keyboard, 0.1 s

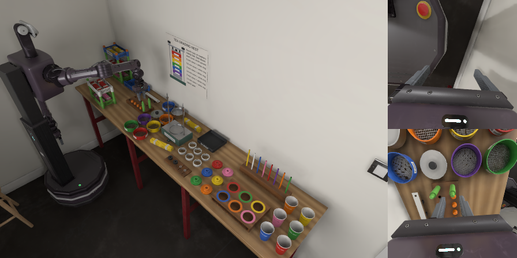R -407 1173 1701, 0 100 0, -74 0 -68, 34. L -1265 1708 1784, 0 100 0, -80 0 60, 110. Base. Camera 2101, 0 66 75, 100 0 0

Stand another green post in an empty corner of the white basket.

R> f3
